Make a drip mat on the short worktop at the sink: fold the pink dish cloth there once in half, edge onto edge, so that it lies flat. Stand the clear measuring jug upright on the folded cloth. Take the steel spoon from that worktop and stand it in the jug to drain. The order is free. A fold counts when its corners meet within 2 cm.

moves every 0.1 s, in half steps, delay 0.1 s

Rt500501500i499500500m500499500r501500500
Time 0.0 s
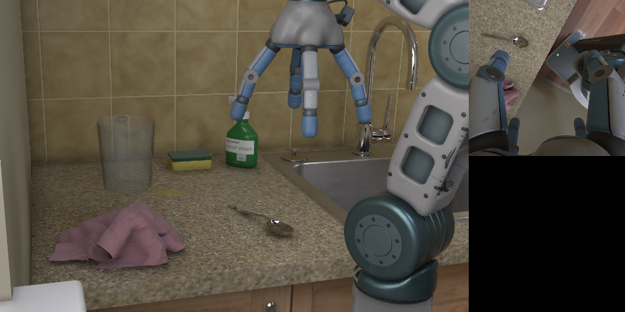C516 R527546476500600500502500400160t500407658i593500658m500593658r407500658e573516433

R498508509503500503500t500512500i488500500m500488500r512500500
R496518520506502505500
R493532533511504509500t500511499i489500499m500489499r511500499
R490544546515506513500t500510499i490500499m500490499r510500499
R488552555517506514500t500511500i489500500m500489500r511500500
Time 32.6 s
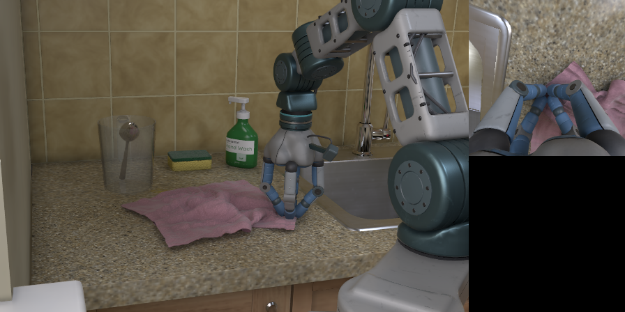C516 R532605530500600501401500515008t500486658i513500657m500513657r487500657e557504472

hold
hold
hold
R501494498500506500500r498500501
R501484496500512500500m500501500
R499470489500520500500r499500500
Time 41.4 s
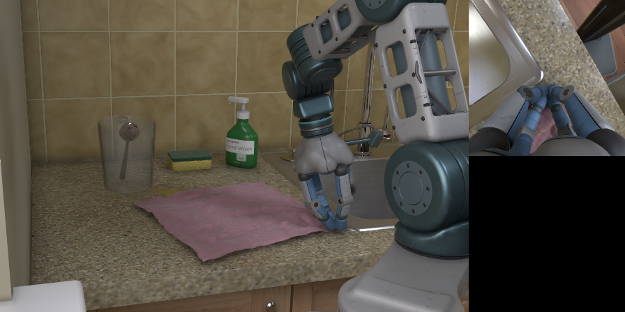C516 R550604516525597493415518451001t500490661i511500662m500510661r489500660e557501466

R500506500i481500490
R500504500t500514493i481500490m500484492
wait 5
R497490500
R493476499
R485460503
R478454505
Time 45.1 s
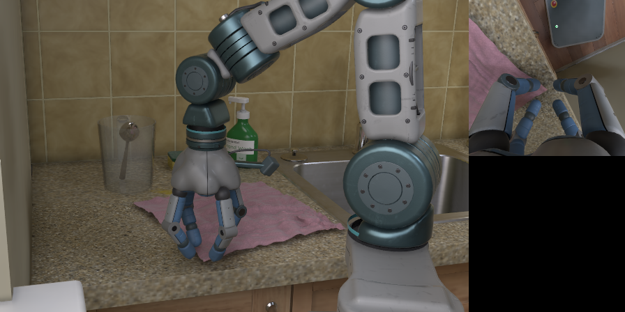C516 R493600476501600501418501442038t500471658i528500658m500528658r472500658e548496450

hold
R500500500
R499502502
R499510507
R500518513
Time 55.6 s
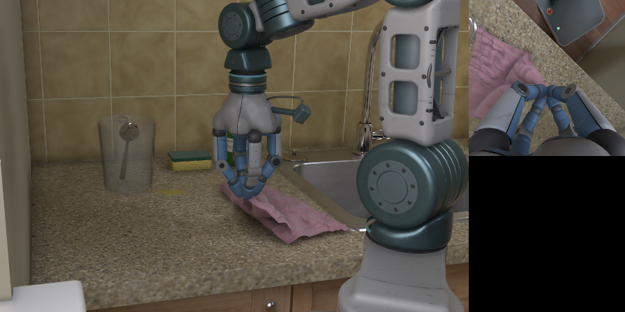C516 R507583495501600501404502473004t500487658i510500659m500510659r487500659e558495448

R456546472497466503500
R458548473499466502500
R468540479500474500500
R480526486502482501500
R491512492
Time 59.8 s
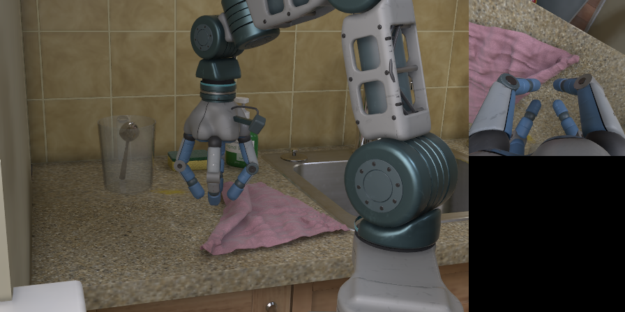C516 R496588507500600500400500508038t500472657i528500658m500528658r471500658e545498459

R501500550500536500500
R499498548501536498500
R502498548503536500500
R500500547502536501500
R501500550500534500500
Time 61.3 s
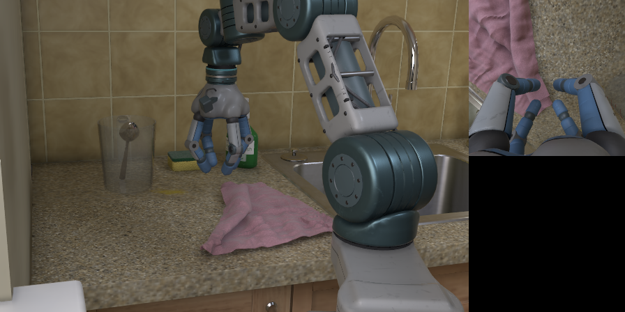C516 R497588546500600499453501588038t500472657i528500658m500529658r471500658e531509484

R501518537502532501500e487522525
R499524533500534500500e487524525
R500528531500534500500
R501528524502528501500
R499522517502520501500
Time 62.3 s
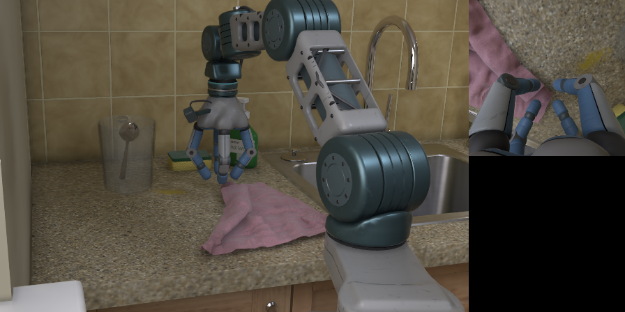C516 R497596557500600500488500599038t500472657i528500658m500529658r471500658e527518493

hold
hold
R509506495510500503500
R517516488521500506500
R520518485521502506500
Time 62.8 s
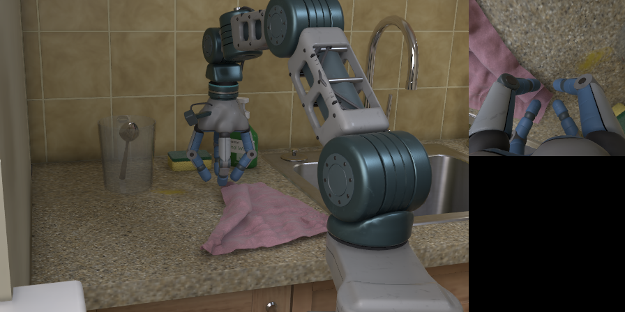C516 R498597557498600505488495599038t500472657i528500658m500529658r471500658e528516491

R512518489515502504500
R504520495507500501500
R501516498
R501510498
hold
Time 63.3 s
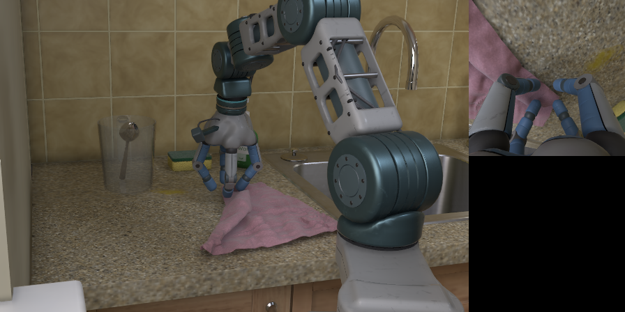C516 R500602555496599514489486598038t500471657i528500658m500529658r471500658e532511486

hold
hold
R501502498t500505500i494500500m500495500r506500500
R504504495502500501500
R505504494i494500500m500495500r506500500
R505502494t500505500i494500500m500495500r506500500
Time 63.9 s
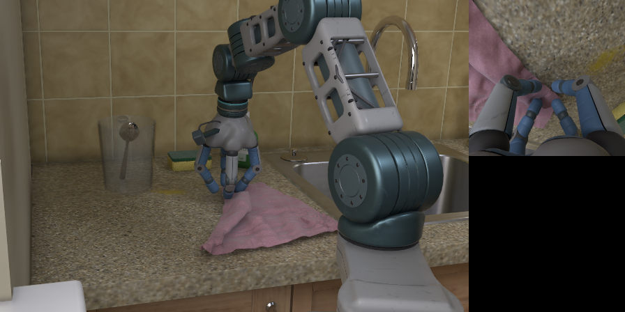C516 R501603555496599515489485598030t500476657i524500658m500525658r476500658e533511485

R503500497t500505500i494500500m500495500r506500500
R503500497t500505500i494500500m500495500r506500500
R503500497t500505500i494500500m500495500r506500500
R503500497t500505500i494500500m500495500r506500500
R503500497t500505500i494500499m500495500r506500499
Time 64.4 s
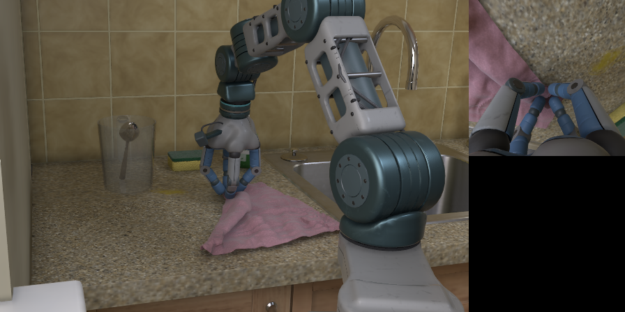C516 R502603554496599515489485598016t500483657i516500658m500518658r484500658e534510485

R505500497t500505500i494500499m500495500r507500499
R505500497t500505500i494500500m500495500r506500500
Rt500505500m500495500r506500500
R501500498t500506499i493500499m500494500r507500499
Rt500508499i492500499m500493499r509500498
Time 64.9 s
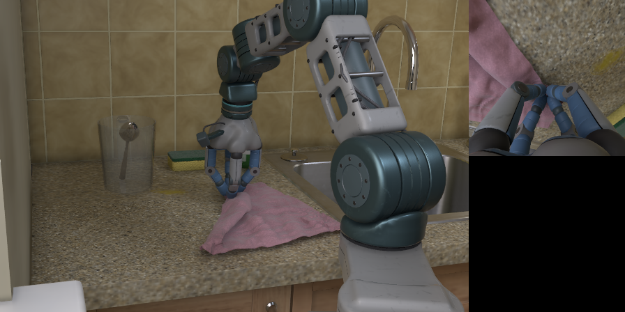C516 R502603553496599515489485598007t500487659i511500659m500513659r488500660e534510484

Rt500504498i491500498m500492498r505500497
Rm500491498
Rm500490498
Rt500507497i490500495m500492496r509500496
Rt500510495i486500492m500488492r514500493
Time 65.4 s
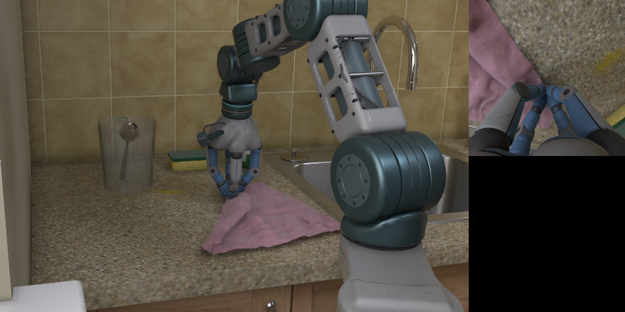C516 R503603553496599515489485598005t500487659i510500661m500511661r488500660e535510484

Rt500512495i483500491m500486491r516500492
R497492497496498499500
R494484498494496498500
R487478497493494496500
R481478495491494498500
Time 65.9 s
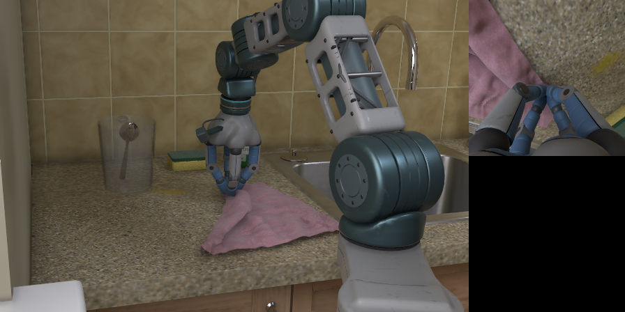C516 R502601552496599512487488598004t500488659i509500660m500511660r489500660e534510484

R472478490488492495500
R466476488487490494500
R466480488488490495500
R474486491490492497500
R488492495
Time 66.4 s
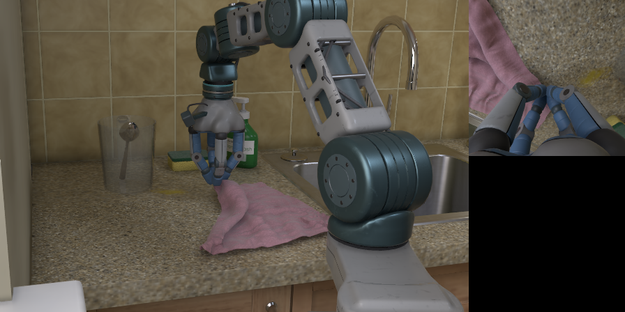C516 R494595550500600501479499598004t500488659i509500660m500511660r489500660e528512487

hold
hold
hold
R487500494500496500500
R472500490500494500500
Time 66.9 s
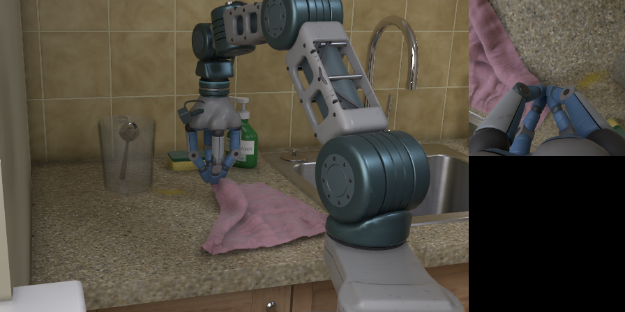C516 R493595549500600500477500597004t500488659i509500660m500511660r489500660e527513487

R459500484500490500500
R453500482500488500500
R457500483500488500500
R467500486500492500500
R485500493502496501500
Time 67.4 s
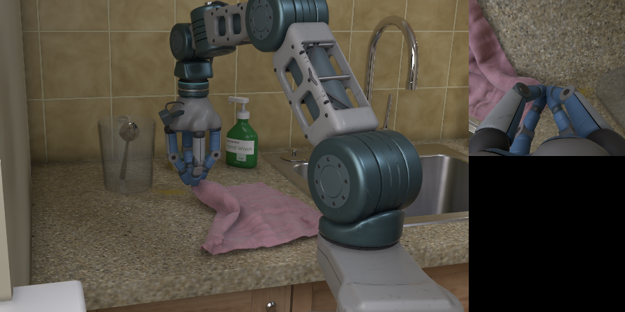C516 R483595545500600500468501595003t500488659i509500660m500511660r489500660e521514486

hold
R500500500500500500500
R500500500
hold
hold
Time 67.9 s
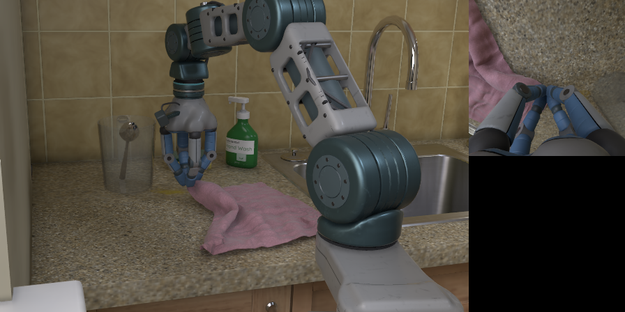C516 R481595545500600500467500595003t500488659i509500660m500511660r489500660e520514486

R485502493509498502500
R466506485516496506500
R449508474525492507500e499478460
R442510470529492508500
R439512471531492510500
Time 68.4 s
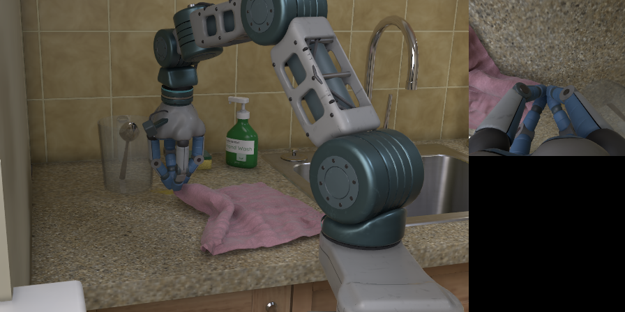C516 R473596541496599513464486592003t500488659i509500660m500511660r489500660e520511481

R437512469531490510500
R448510475526492509500
R464506481521494506500
R479504491
R491502495
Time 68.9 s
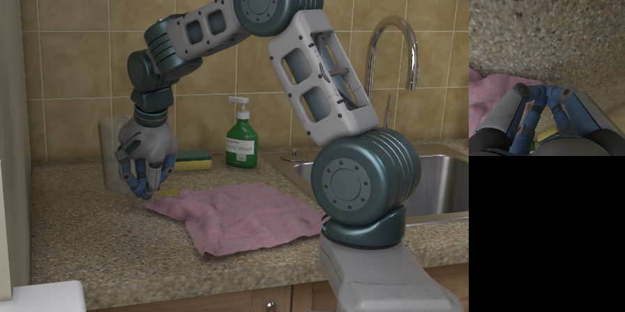C516 R460599536487593535460463584003t500489659i509500660m500511660r490500659e517507471

hold
Rt500509495i488500492m500487493r513500493
R500498500502500501500
Ri487500492
Rt500510495m500486493r514500493
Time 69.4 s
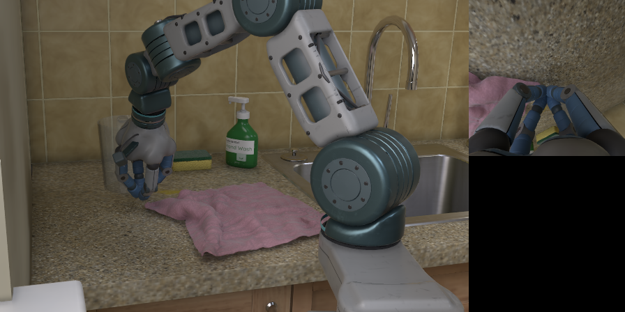C516 R460599536487593535460462584002t500489659i509500660m500511659r490500659e516507470

R500500500t500505496i492500494m500491494r509500494
Rt500499498i501500497m500500497r500500497
Rt500494499i507500498m500506498r493500498
Ri507500499m500506499
Rt500496500
hold
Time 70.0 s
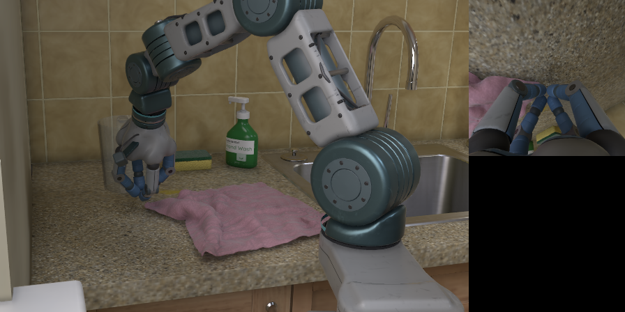C516 R460599536487593535460462584011t500484658i514500657m500515658r485500657e517507470

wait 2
Rt500501500m500499500
R501498498i499500500
R505490488496500499500
R510480475493498496500t500504500i496500500m500496500r504500500
R523472457489496494500t500503499i496500498m500495498r504500499
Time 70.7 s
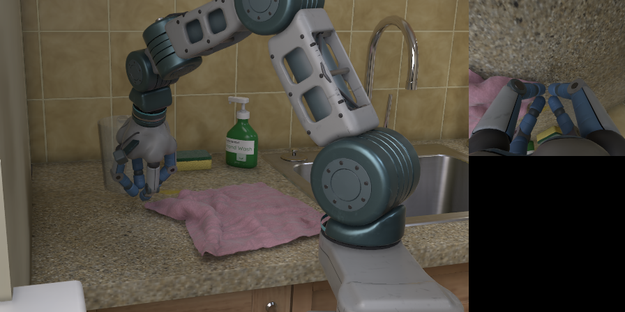C516 R460597534487593534460464584014t500484658i516500658m500516658r483500657e517506470

R537468442485494493500t500503500i497500500m500497500r504500500
R559476437481492492500t500503499i496500498m500496498r503500499
R576490438479492491500t500501501i499500501m500500501r501500501
R585498440479492491500t500502499i496500498m500496498r504500498
R585500440479492491500t500499500i500500501m500500501r500500501
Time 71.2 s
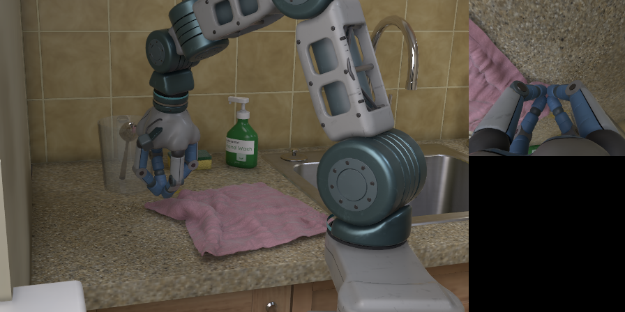C516 R474592519492598520453479585006t500487658i513500657m500513657r487500657e528500463

R586502439479494491500t500500499
R585504440479494491500t500500501
R573510443481494492500e550496484
R559516447485494493500e539498488
R542522452491496495500t500500499e529496487
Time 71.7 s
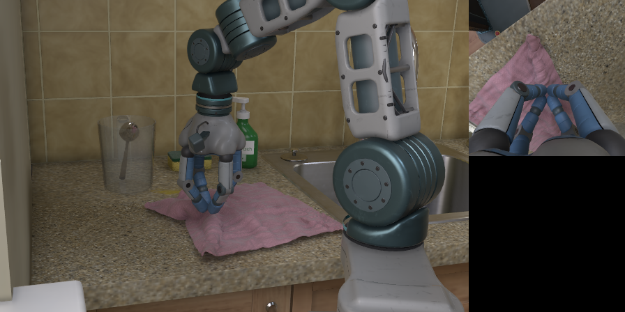C516 R495593503498600503447496585007t500487658i513500658m500513658r487500658e543497457

R528524456t500500499
R519526464
R512522473
R504512485
hold
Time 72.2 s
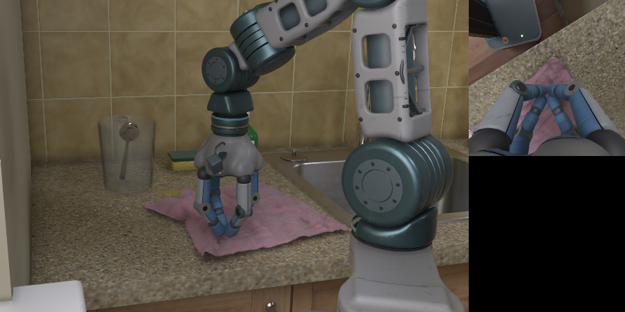C516 R501599493499600501445499584007t500487657i513500658m500513658r487500658e548496454

R501500498
hold
R499500502
R493498512
R483496524
R471494541
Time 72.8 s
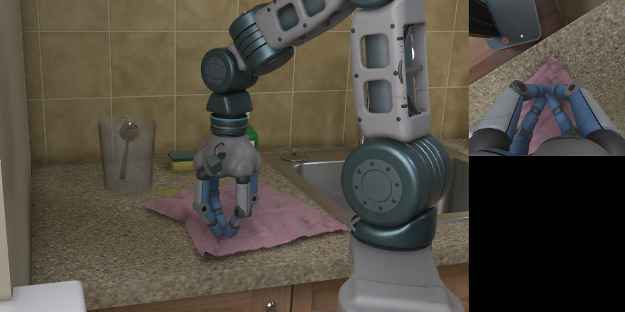C516 R500599495499600500446499584007t500487657i513500658m500513658r487500658e548496454

R464496553
R462504559m500500499
R462514556500500500500
R471522541
R481526523
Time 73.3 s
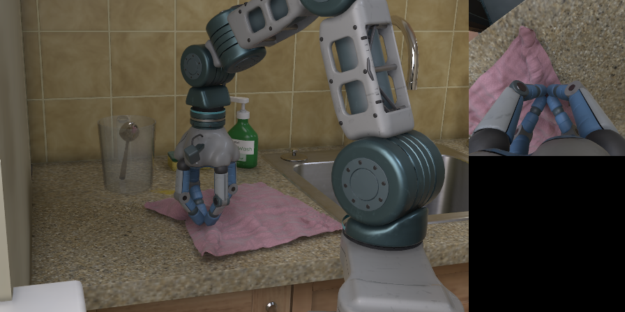C516 R491600508500600500446500584007t500487657i513500658m500513657r487500658e537499464

R492522509
R496518502
R488510493
R476504485
R465502479
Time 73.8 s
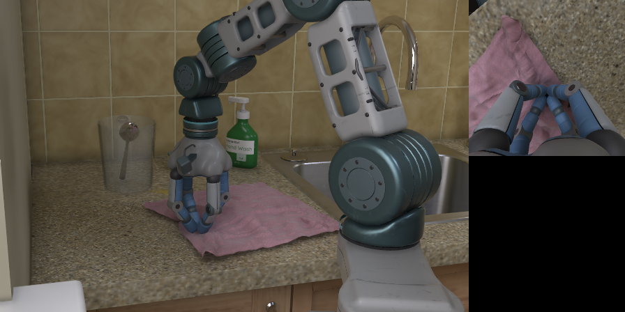C516 R488605510499600500446500584007t500487657i513500658m500513657r487500658e532501467

R464502478r501500499
R464498478
R468492479i500500499
R488476480
R512464479
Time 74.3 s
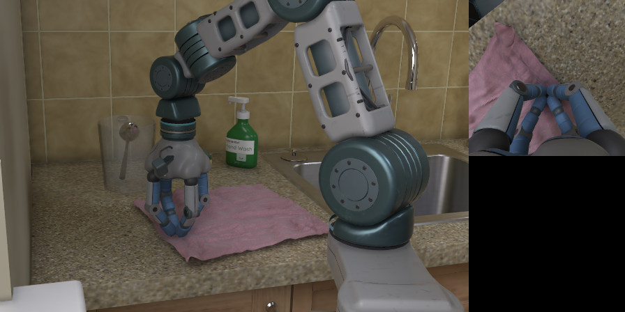C516 R479604504500600500446500584007t500487657i513500658m500513657r487500657e527501465

R543472470
R560488461
R568498458
R567500459e564490470
R552500468
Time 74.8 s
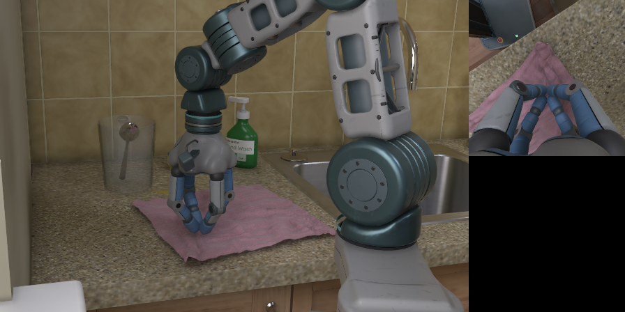C516 R492599495499600501446499584007t500487657i513500657m500513657r487500657e539497457

R535500479
R515500489
hold
hold
hold
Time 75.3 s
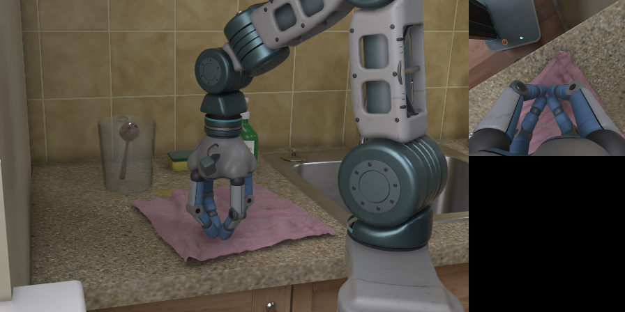C516 R498599491499600500446499584007t500487657i513500657m500513657r487500657e547496453

R493500489t500494500i506500500m500506500r493500500
R487502479t500484500i516500500m500515500r484500500
R480504471
R480504468
R480504468t500497500i504500500
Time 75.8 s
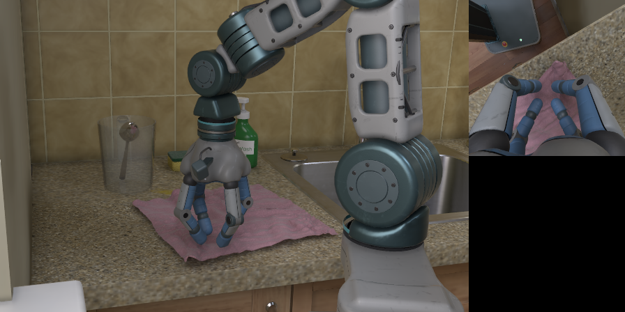C516 R495600487499600500446500584034t500473657i526500657m500526657r474500657e546496452

R480504468m500502500
R478502467498500499500
R480502468
R482504472
R485504477
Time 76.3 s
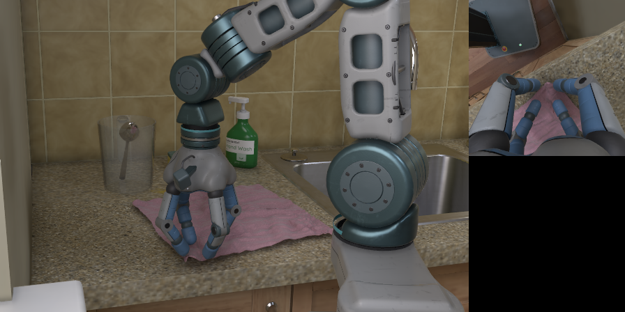C516 R490600478500600500446500584038t500471657i528500657m500528657r472500657e544495451

R491502485
R497500495
hold
hold
R498508499
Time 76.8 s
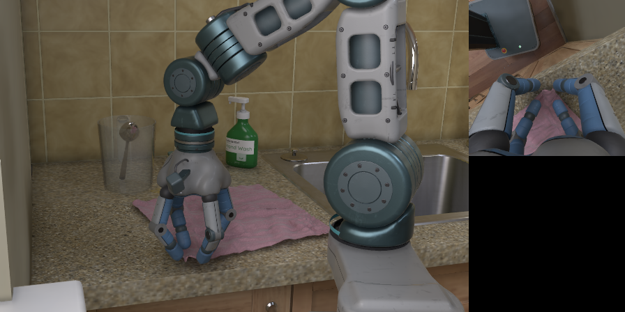C516 R488601476500600500446500584038t500471657i528500657m500528657r472500657e543495450

R498518499
R500522500
R500518500
R500510500
hold
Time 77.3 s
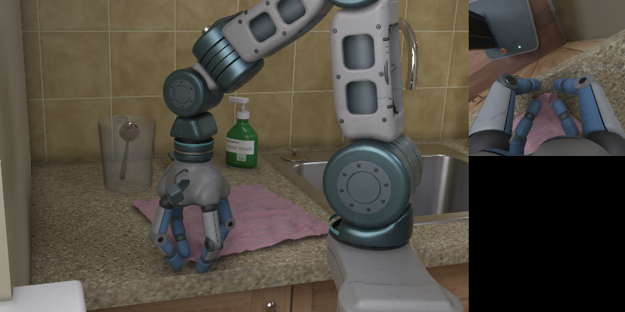C516 R488605476500600500446500584038t500471657i528500657m500528657r472500657e540496452

hold
Rt500505500i496500500m500496500r504500500
R500500503
R502500504t500505500i496500500m500496500r504500500
R502500504t500505500i496500500m500496500r504500500
R501500506t500505500i496500500m500496500r504500500
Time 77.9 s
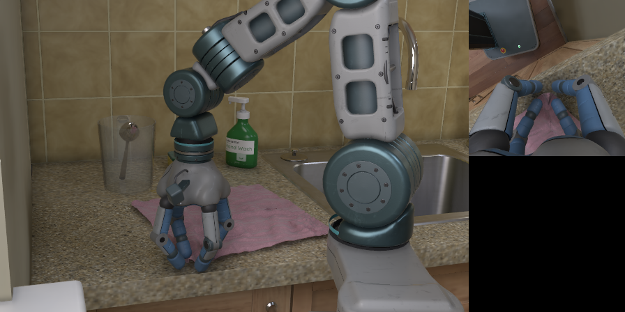C516 R488605476500600500446500584029t500477657i524500657m500524657r476500657e540496452

R501500506t500505500i496500500m500496500r504500500
R501500506t500505500i496500500m500496500r504500500
R501502506t500505500i496500500m500496500r504500500
R501502506t500505500i496500500m500496500r504500500
R502500504t500505500i496500500m500496500r504500500
